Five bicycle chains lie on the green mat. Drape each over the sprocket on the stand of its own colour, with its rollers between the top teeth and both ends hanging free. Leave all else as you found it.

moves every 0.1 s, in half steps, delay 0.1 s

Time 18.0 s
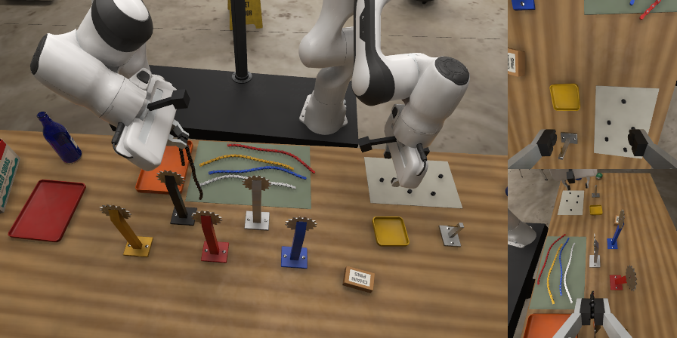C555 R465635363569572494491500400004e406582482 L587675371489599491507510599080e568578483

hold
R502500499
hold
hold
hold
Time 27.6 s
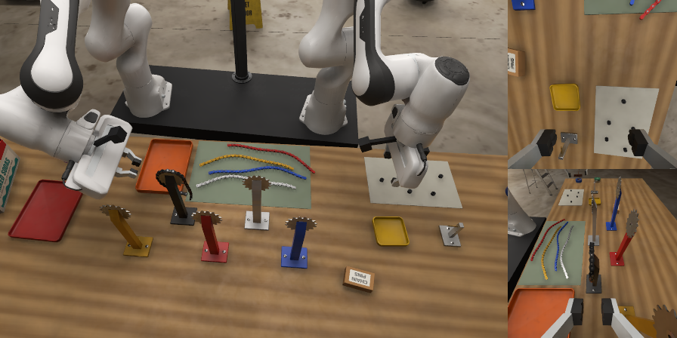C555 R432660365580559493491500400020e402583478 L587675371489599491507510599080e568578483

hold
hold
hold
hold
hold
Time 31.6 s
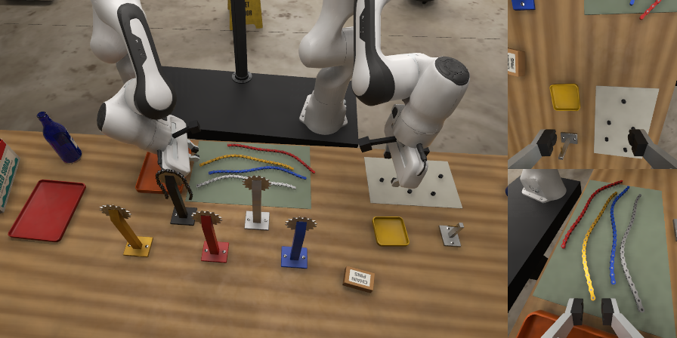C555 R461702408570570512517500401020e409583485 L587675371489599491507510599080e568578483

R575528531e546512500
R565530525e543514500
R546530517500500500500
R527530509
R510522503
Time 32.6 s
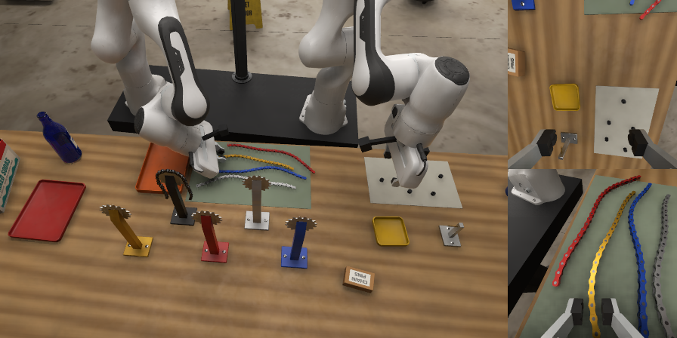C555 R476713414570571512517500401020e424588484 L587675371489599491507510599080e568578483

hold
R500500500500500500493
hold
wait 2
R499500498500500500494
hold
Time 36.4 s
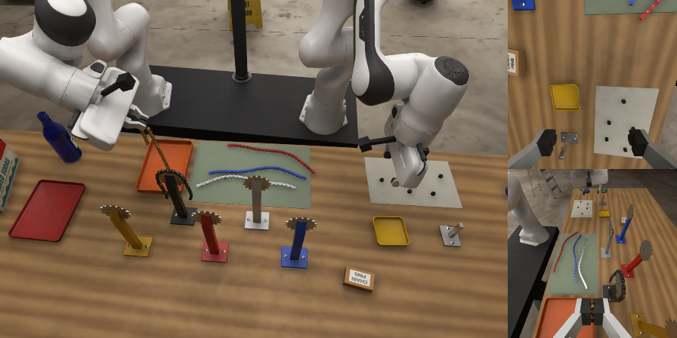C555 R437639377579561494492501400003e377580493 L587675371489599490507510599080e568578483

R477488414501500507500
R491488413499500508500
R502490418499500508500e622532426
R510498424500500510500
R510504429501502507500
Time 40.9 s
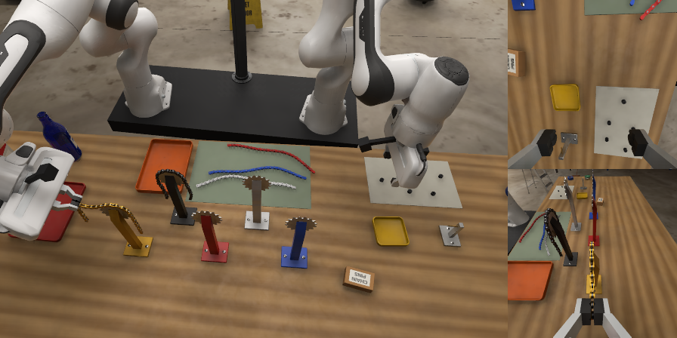C555 R404662342581558493491501400003e406600452 L587675371489599491507510599080e568578483

hold
R500500500
hold
hold
hold
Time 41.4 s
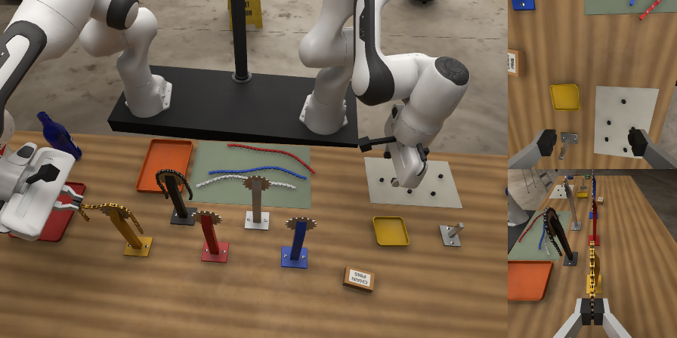C555 R404662342581559493491501400003e406600452 L587675371489599491507510599080e568578483

R500500500499500498517
hold
hold
hold
hold
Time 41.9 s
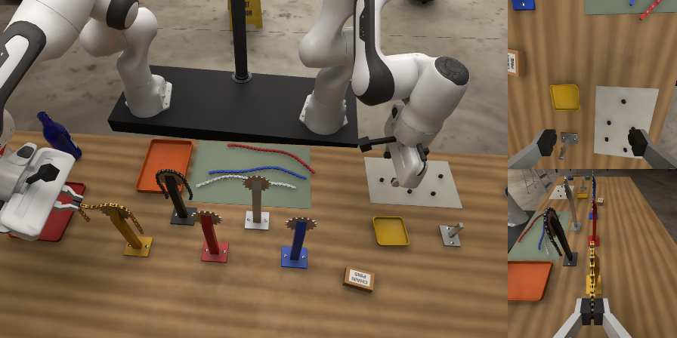C555 R404662342581558493491500400010e406600452 L587675371489599491507510599080e568578483

hold
hold
hold
hold
hold
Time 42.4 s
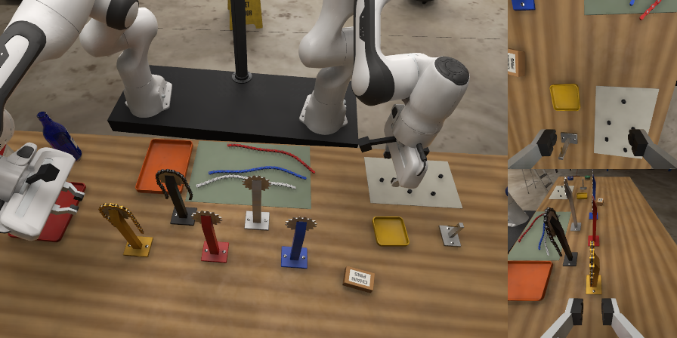C555 R404662342581558493491500400020e406600452 L587675371489599491507510599080e568578483

hold
hold
hold
hold
hold
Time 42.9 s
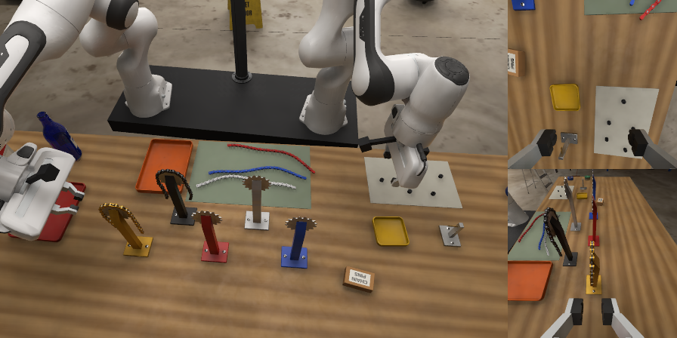C555 R404662342581558493491500400020e406600452 L587675371489599491507510599080e568578483

hold
hold
hold
hold
hold
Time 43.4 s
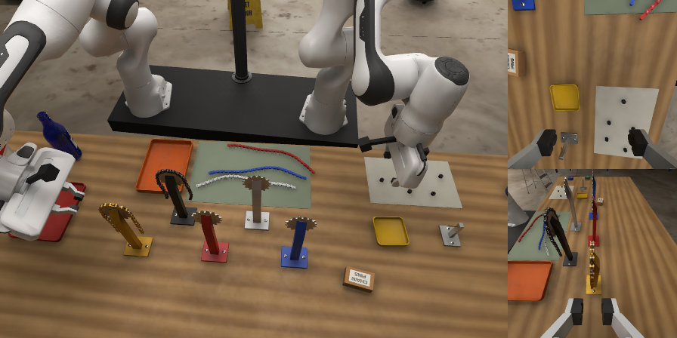C555 R404662342581558493491500400020e406600452 L587675371489599491507510599080e568578483

hold
hold
hold
hold
hold
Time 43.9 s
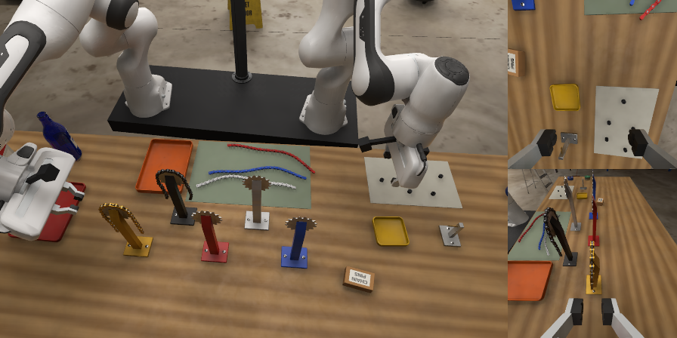C555 R404662342581558493491500400020e406600452 L587675371489599491507510599080e568578483

R498490504 L490504503501500504493
R496480511 L476512506502500509500
R492468529500504500500 L455522510504502515500
R490462546500506500500 L435530515506502524500
R490458566498510501500 L418538521508502529493
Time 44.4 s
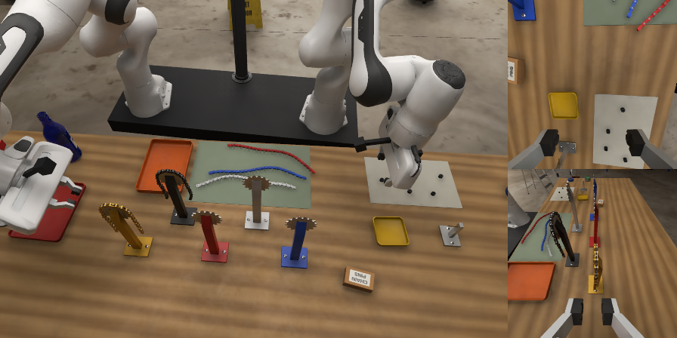C555 R403657347581558491489500401020e405594459 L579679373480598493507509599073e569578482

R491464580500512500500e455432608 L409542523509502534500
R492472585502514499500 L410542524507502532493
R489480580503514500500 L418538521506502531500
R493486576501512502500e343478627 L416538519507504532493
R494484573501512502500e358502618 L408540521507504535500
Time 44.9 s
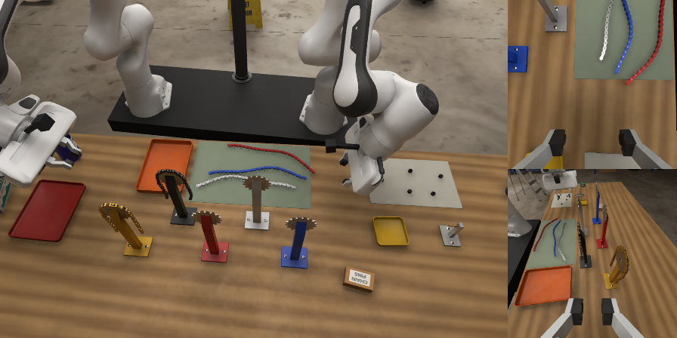C555 R401649368580557481477501403020e378580491 L556690378453588500507504600053e570578475

R499478561498510501500 L410542521507502532493
R499484541498506501500 L422538520506500531500
R498492520 L437530513505502526493
R499496508 L459518509503502518500
L478508504502500509493
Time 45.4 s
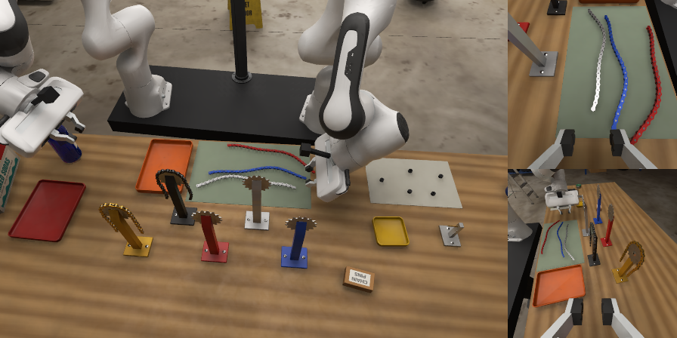C555 R400645380578557476470500404020e364582507 L535699383431573506509500600038e568579464

L491502502
L498502501501500502493
L500500500
R500500500 L502500499500500500496
hold
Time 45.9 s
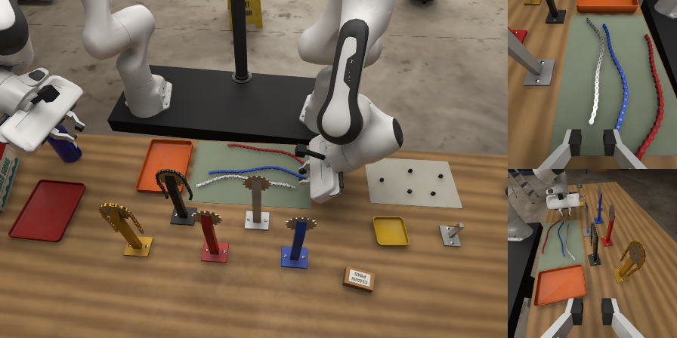C555 R400646380578557476471500404020e365582507 L533700384429571507509500600020e568579464

L498500501
L487504503
L472510506
L449518509
L430524514
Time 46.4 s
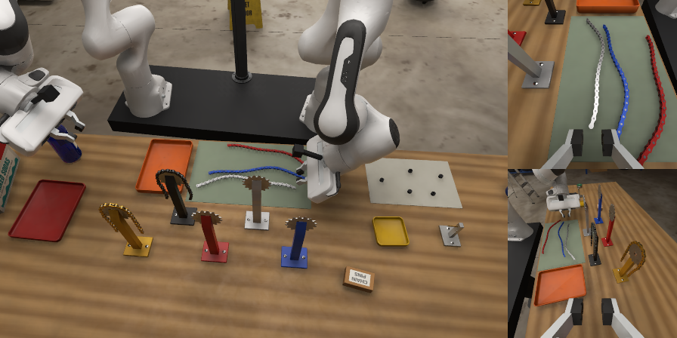C555 R400646380578557476471500404020e365582507 L529701384430571506509500600020e566579462

L424526516
L428530515
L449530509
L472530506
L490524503
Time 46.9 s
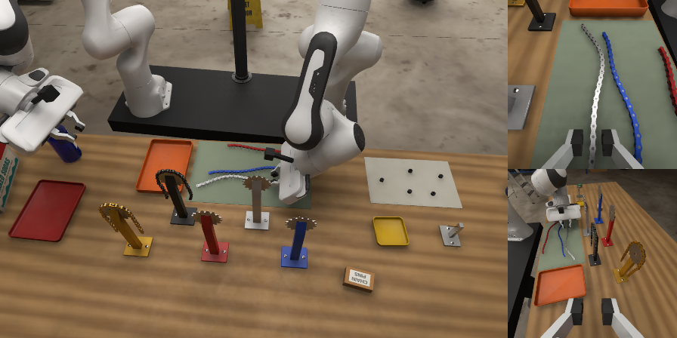C555 R400646380578557476471500404020e365582507 L512709388430571507509500600020e561581455

L497516500
L500508500
L500506500
hold
L500502500
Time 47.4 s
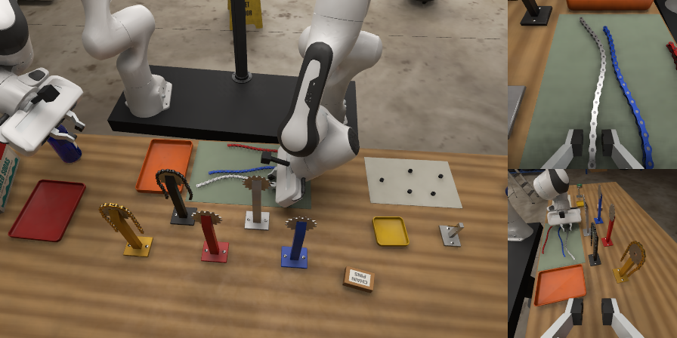C555 R400646380579557476471500404020e365582507 L511713388430571506509500600020e560582452

hold
L500500500500500500493
hold
hold
hold
L500500500500500500495
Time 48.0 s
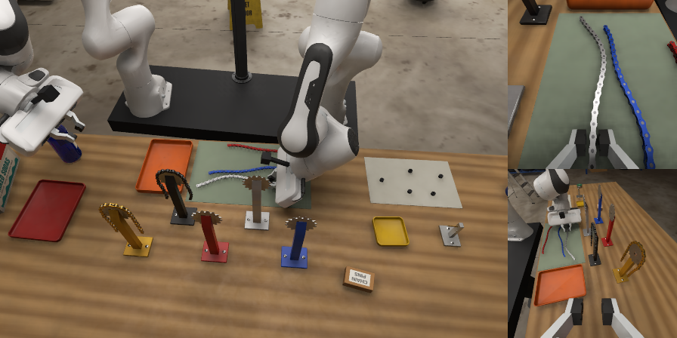C555 R400646380579557476471500404020e365582507 L511713388430571506509500600013e560582452

hold
L500500500500500500497
hold
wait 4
L500498500
L500494500
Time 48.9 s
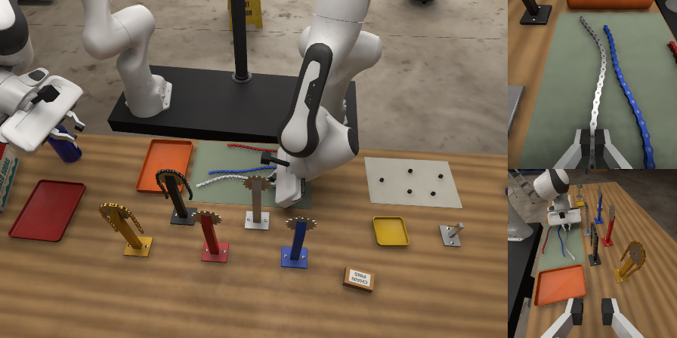C555 R400646380579557476471500404020e365582507 L511713388430571506509500600004e560582453

L500486500
L497480500
L496468501501500502500
L494458502500500503500
L491444502500500503500
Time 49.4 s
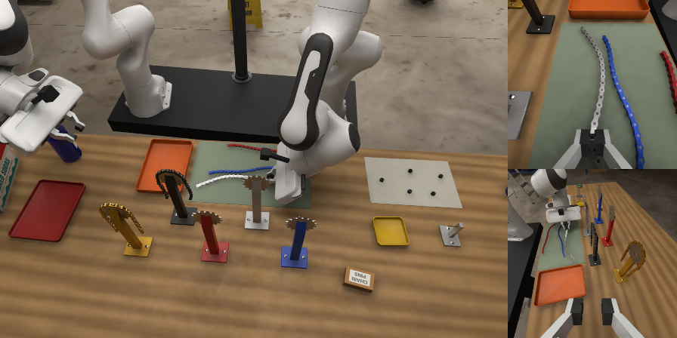C555 R400646380579557476471500404020e365582507 L510706388429570506509500600004e562580459

L487432503501502504500
L487418503499502506500
L484410502501500507500
L480404500501500507500
L478402497502500506500
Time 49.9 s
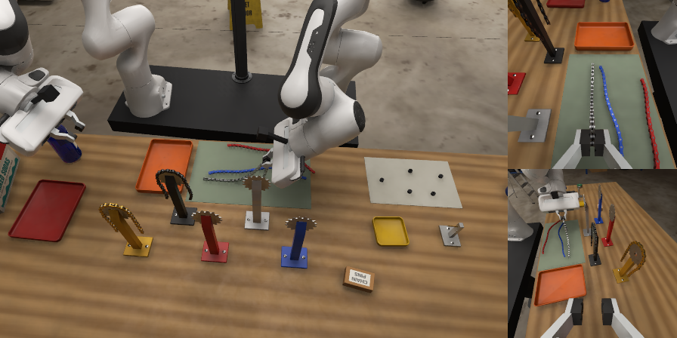C555 R400646380579557476471500404020e365582507 L506683389425566506509500600004e566578477

L475398494501502504500
L473400488499502506500
L470406480
L466410473
L463418463500500500500
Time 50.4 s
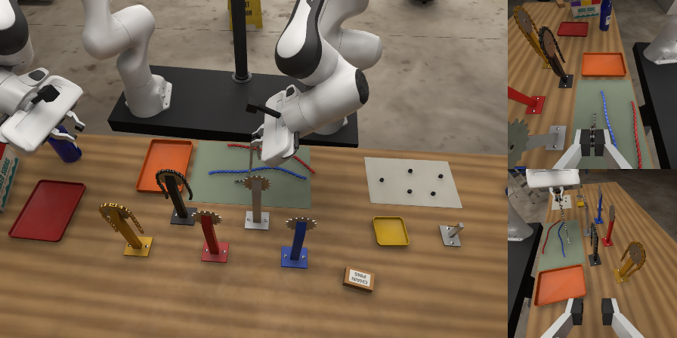C555 R400646380579557476471500404020e365582507 L498656384424564507509500600004e569578487

L464428454499500498500
L467438447499500496500
L470446445499500496500
L473456445498500494500
L477468447498500494500
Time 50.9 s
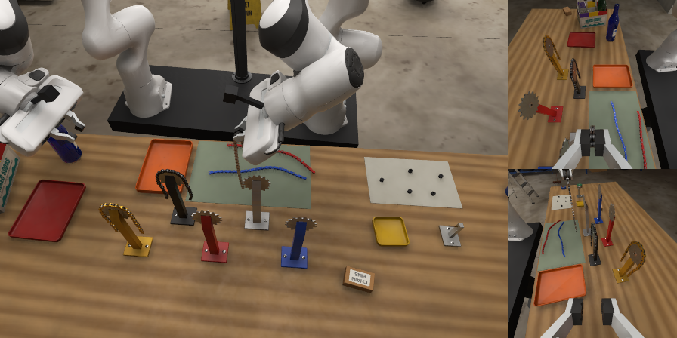C555 R400646380578557476471500404020e365582507 L490640371427568507510500600004e566578477

L483476455498498494500
L488484461499498496500
L492488471499500496500
L496494478
L499496486
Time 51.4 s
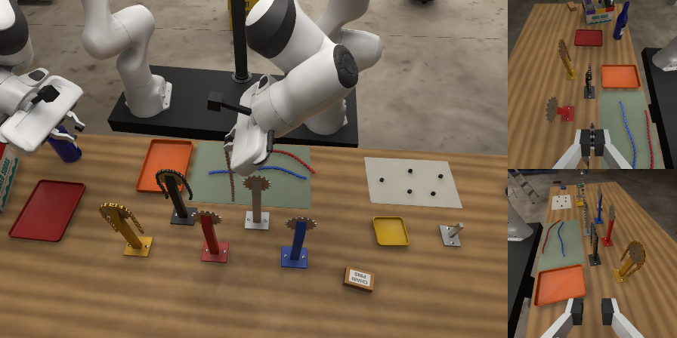C555 R400646380578557476471500404020e365582507 L486636361431572507510500600004e563578468

L501498492499498498500
hold
L500500500500500500500
L500500500
hold
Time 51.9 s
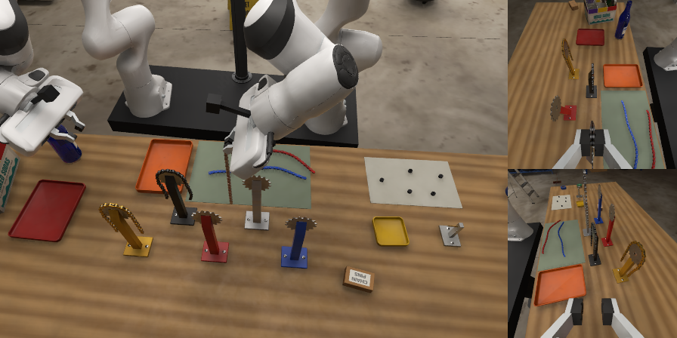C555 R400646380579557476471500404020e365582507 L486635360431572506509500600004e563579468

hold
hold
hold
hold
hold
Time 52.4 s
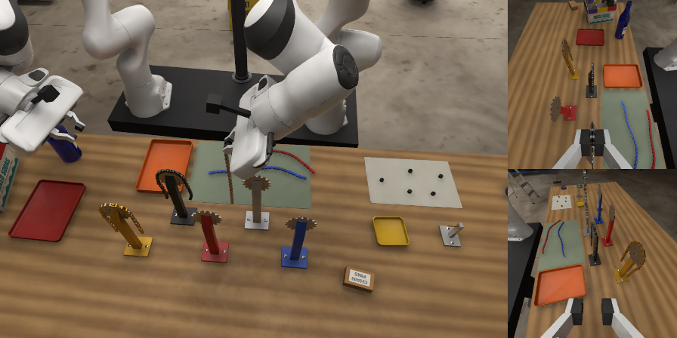C555 R400646380579557476471500404020e365582507 L486635360431572506509500600004e563579468

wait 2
L503500500
L506500501
L507500499
L509500498
L512500499
L514498499
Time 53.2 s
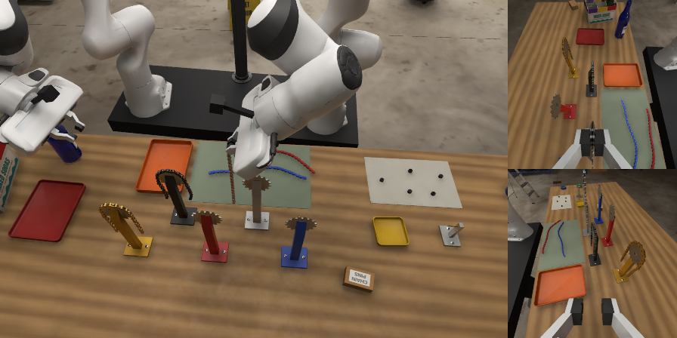C555 R400646380579557476471500404020e365582507 L489636360431572506509500600004e563578468

L517498499
L517500499
L519500498
L518500497
L519500498
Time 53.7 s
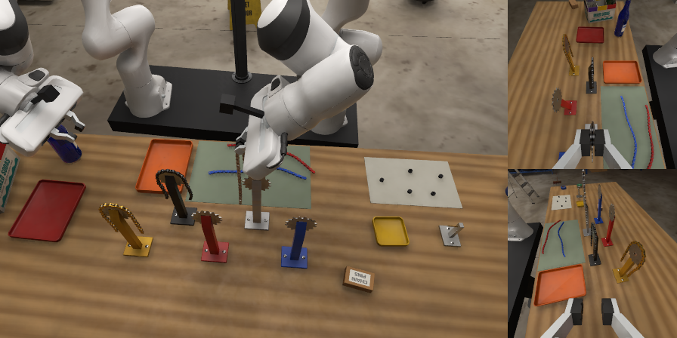C555 R400646380579557476471500404020e365582507 L493635359431572506509500600004e564578469

L519502498
L522502498
L526504498
L532506498
L542514495501500504500
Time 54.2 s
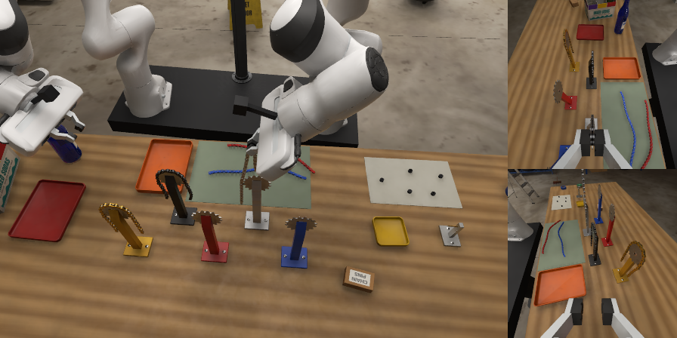C555 R400646380579557476471500404020e365582507 L500636359431572506509500600004e565578470

L552524495501500507500
L558534493502500509500
L555542495502500509500
L548554496502500509500
L542560495502500509500
